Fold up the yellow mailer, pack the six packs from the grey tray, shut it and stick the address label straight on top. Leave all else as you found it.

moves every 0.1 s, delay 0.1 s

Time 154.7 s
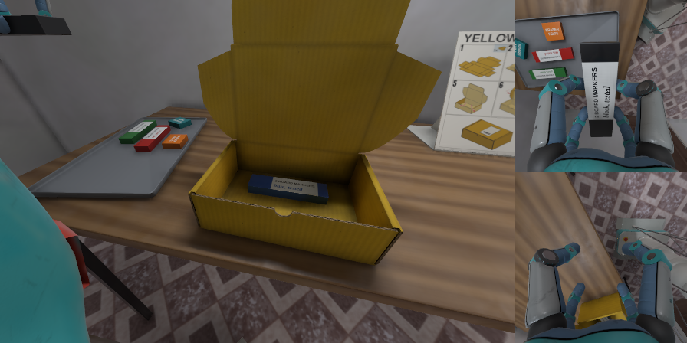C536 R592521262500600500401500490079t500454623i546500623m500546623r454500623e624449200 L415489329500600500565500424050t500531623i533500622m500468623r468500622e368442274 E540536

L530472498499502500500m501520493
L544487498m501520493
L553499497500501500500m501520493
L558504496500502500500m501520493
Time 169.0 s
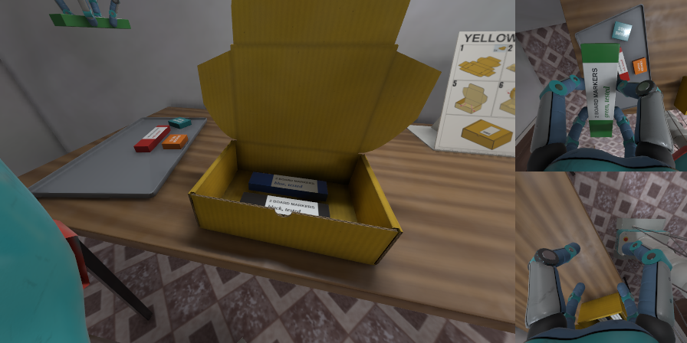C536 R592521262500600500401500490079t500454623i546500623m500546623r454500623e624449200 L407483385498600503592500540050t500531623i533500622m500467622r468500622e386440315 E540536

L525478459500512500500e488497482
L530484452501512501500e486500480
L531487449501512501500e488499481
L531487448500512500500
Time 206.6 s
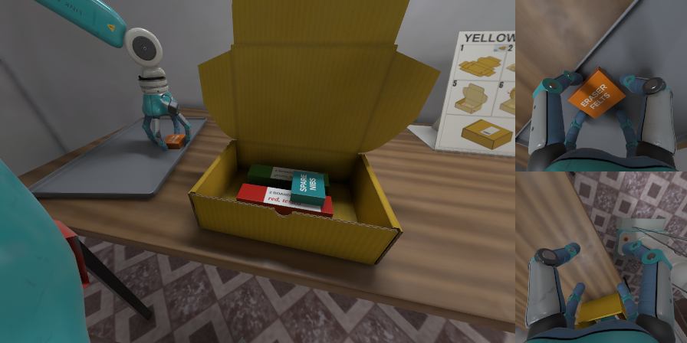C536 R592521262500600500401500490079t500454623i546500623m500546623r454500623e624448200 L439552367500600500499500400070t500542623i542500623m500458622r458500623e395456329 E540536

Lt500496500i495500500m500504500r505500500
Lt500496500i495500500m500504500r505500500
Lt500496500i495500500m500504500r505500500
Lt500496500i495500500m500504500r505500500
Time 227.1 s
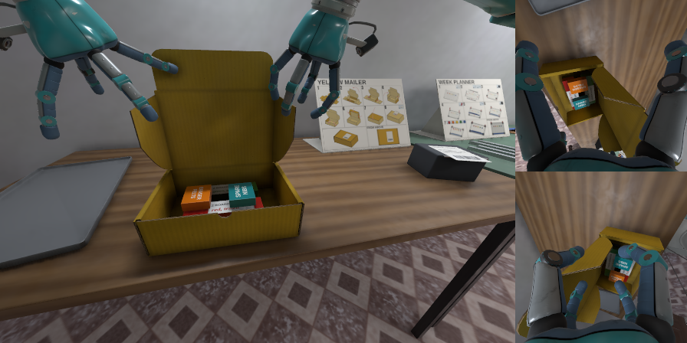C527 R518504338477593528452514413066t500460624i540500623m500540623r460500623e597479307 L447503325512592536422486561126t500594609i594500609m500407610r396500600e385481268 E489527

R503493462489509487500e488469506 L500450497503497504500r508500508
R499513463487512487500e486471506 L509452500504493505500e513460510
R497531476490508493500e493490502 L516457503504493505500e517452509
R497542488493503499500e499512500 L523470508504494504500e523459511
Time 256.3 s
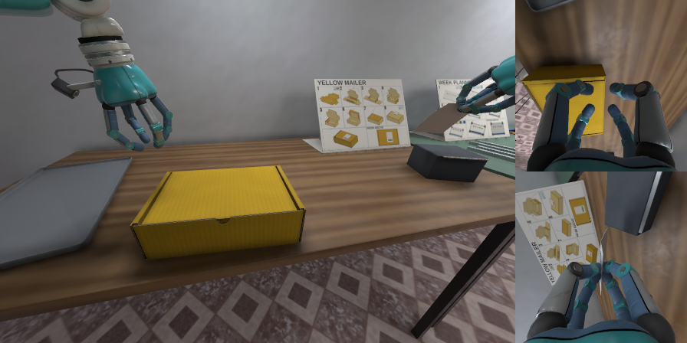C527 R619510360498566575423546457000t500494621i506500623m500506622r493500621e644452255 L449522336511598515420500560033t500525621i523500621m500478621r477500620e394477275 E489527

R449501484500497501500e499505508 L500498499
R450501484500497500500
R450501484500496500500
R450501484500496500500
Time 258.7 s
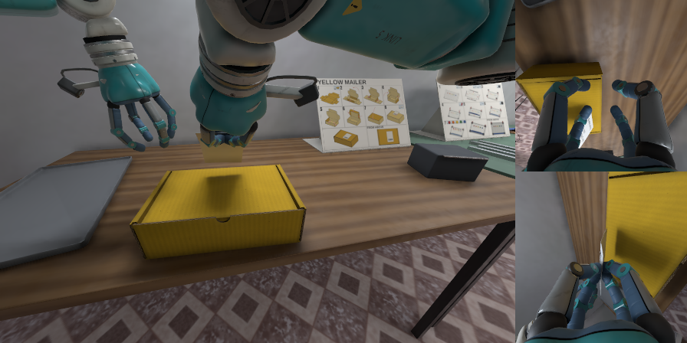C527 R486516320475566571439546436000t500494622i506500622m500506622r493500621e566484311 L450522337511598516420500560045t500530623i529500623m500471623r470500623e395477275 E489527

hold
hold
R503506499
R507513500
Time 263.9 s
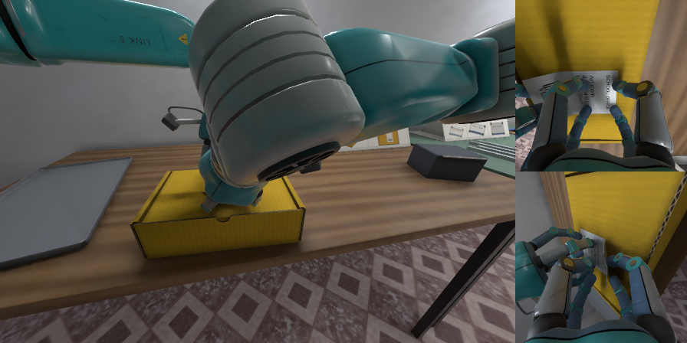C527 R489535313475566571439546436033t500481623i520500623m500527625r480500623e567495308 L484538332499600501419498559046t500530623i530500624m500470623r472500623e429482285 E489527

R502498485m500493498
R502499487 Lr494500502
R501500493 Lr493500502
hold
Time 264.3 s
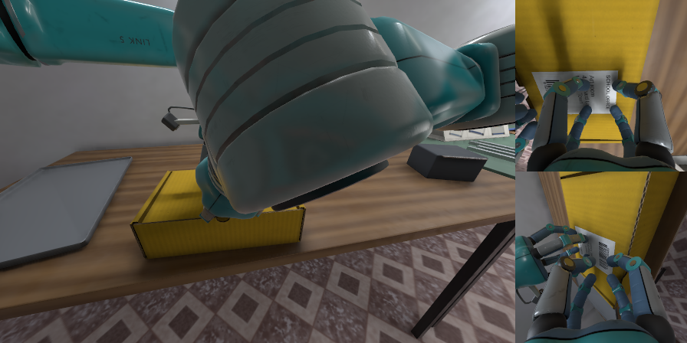C527 R490534307475566571439546435027t500481623i520500623m500521623r480500623e565497307 L484538332499600501419498559046t500530623i530500624m500470623r472500623e429482285 E489527

Rm500499500
Li500500499
Lr492500502
hold
Lr492500503
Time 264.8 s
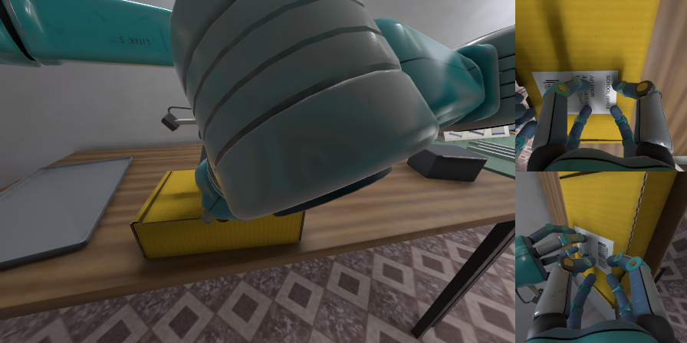C527 R490534307475566571439546435026t500481623i520500623m500520623r480500623e565497307 L484538332499600501419498559046t500530623i530500623m500470623r472500623e429482285 E489527

R500500501
Lr491500503
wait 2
R521493504494501498500 L499500499r490500503
R541487507488502495500e541486505 L499491498t500500501i500500501m500491502
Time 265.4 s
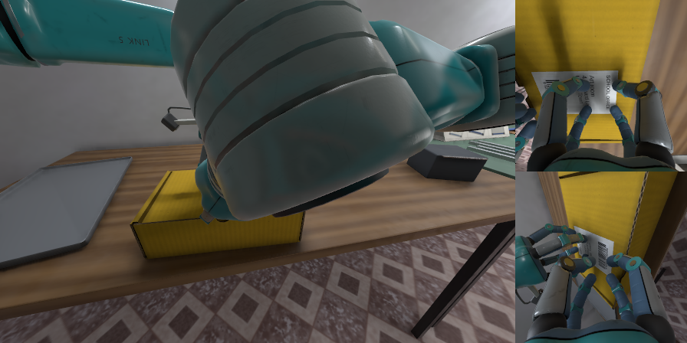C527 R491534308476567570439546435026t500481623i520500623m500520623r480500623e565497307 L484538332499600502419498559047t500530623i530500623m500469623r471500623e429482285 E489527

R549484507486502494500e550480504 L502489491m500495500
R549484505486502495500e551480499 L503490481m500505498r501500499
R549487505485502495500e553480494 L503494474m500507498r506500498
R548489507485501494500 L504498472m500507499r507500498
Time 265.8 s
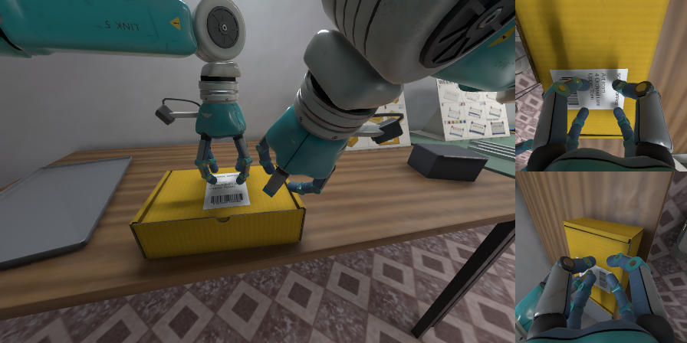C527 R512528310483582554440535428026t500481623i520500623m500520623r480500623e586490308 L485535326498600501419498559052t500530624i530500623m500465624r464500625e427481285 E489527

R549491508486501494500 L503503477
R549492507486502494500 L502507484
R549493507485502494500 L502510492
R546494508486502495500 L501512499r501500500
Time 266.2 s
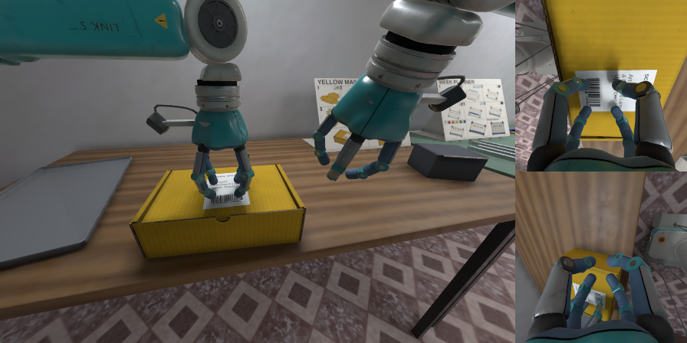C527 R534525314492593535441524423026t500481623i520500623m500520623r480500623e608481302 L486537318498600501419498559046t500530624i530500624m500470623r469500623e423483284 E489527

R529496504492501497500 L499508506
L497505512t500500499
L496504517
L496504518t500502500r497500501
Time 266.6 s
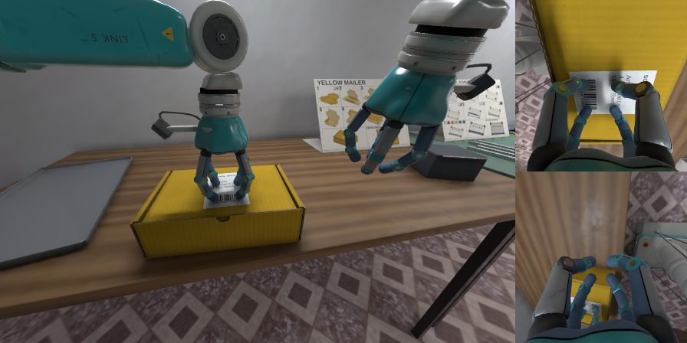C527 R544524315495597526441518421026t500481623i520500623m500520623r480500623e619476296 L486539321498600501419498559045t500528623i530500624m500470623r473500622e424484284 E489527

R500499501 L496504518m500501500
L496504518r495500502
L496504518r494500502
L496504517m500501500r493500502
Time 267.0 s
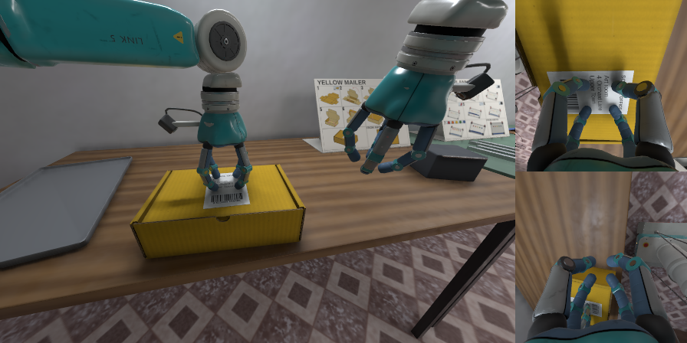C527 R544524315496597526441518421026t500481623i520500623m500520623r480500623e619476296 L485539328498600501419498559045t500528622i530500623m500470623r474500622e427483285 E489527

L496504517t500502501i499500499
L496504517r492500502
L497504511t500502501m500502500r491500502
Lt500502501m500501501r491500503
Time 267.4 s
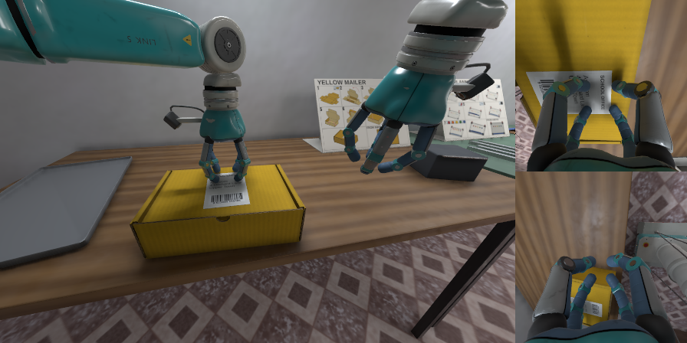C527 R544524315496597526441518421026t500481623i520500623m500520623r480500623e619476296 L484538335498600501419498559045t500529623i529500623m500470623r472500622e431482285 E489527

Li501500501
Lt500503501
Rt500496500i504500500m500504500r496500500 L498502501t500507501i505500501m500497501r487500502
Rt500487500i512500500m500512500r488500500 L499491502t500517500i512500500m500487501r477500501
Rt500480500i520500500m500520500r480500500 L498478501t500523499i516500500m500480500r470500499
Rt500477500i524500500m500524500r476500500 L495471496t500513499m500485499r484500498
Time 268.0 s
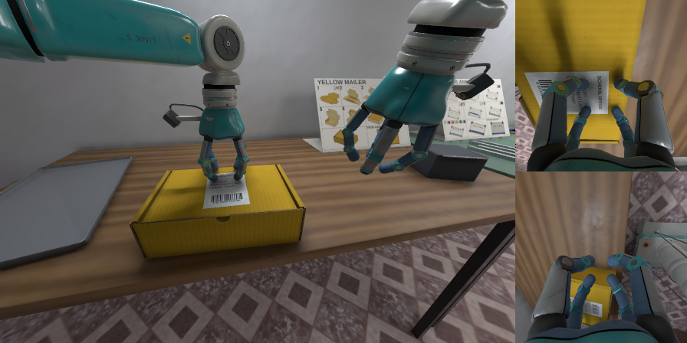C527 R544524315496597526441518421033t500477623i523500623m500523623r477500623e619476295 L483537335498600501419498559055t500536624i533500624m500467624r463500624e432481285 E489527

L488473490502500501500t500504500m500492499r498500499
L475483481504500500500t500497500m500498499r506500500
L463492472505500500500
L457496468506500500500
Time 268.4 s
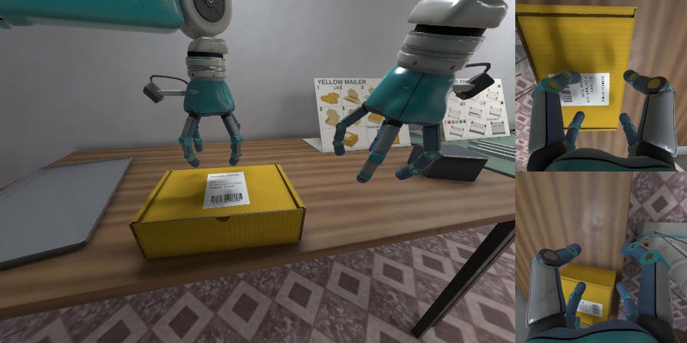C527 R544524315496597526441518421077t500455624i545500623m500545623r455500623e618476295 L477527331498600504419496559082t500548623i546500623m500453623r450500623e421476285 E489527

L457495467506500501500
L457496467506500501500
L457496468506500501500
L457496468506500500500
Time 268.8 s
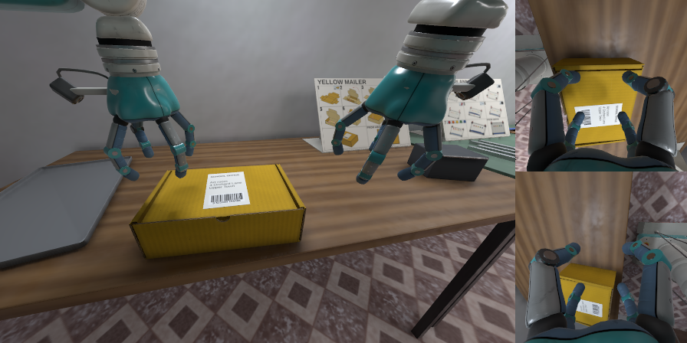C527 R544524315496597526441518421079t500454623i547500623m500546623r453500623e619476295 L459526317497599514419489558080t500547623i546500623m500453623r453500623e396476276 E489527

L457496468506500500500
L458496468505500501500
L461496470505500501500
L477498481
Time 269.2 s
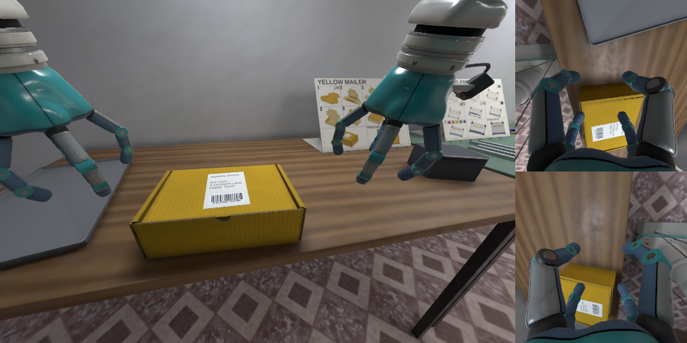C527 R544524315496597526441518421080t500454623i547500623m500547623r453500623e619476295 L440524303496597523419483557080t500547623i546500623m500453623r453500623e376474260 E489527

L493499493
hold
hold
hold
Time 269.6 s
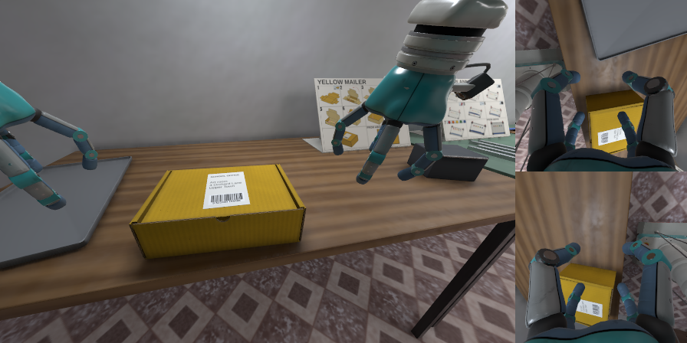C527 R544524315496597526441518421080t500454623i547500623m500547623r453500623e618476295 L434524298496597525419482556080t500547623i546500623m500453623r453500623e370473253 E489527

hold
L500498500
R500499498
hold
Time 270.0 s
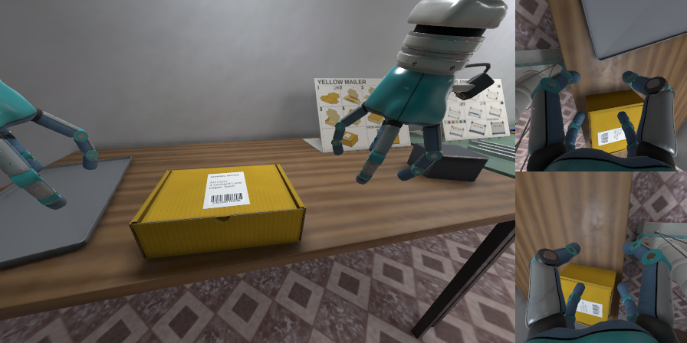C527 R544524315496597526441518421080t500454623i547500623m500547623r453500623e619476295 L434524299496597525419482556080t500547623i546500623m500453623r453500623e371473253 E489527

L500499499
hold
hold
hold
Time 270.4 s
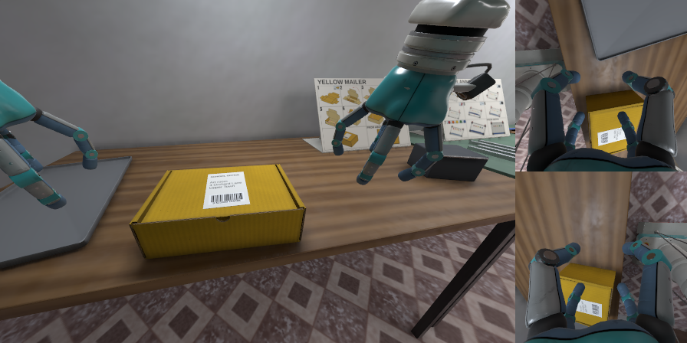C527 R544524315496597526441518421080t500454623i547500623m500547623r453500623e619476295 L434524299496597525419482556080t500547623i546500623m500453623r453500623e371473253 E489527

hold
hold
hold
hold
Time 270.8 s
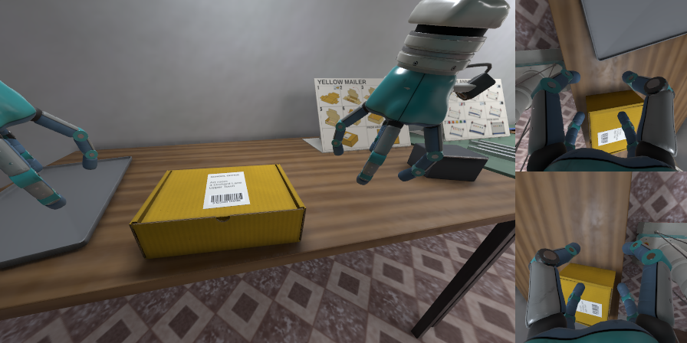C527 R544524315496597526441518421080t500454623i547500623m500547623r453500623e619476295 L434524299496597525419482556080t500547623i546500623m500453623r453500623e371473253 E489527

done
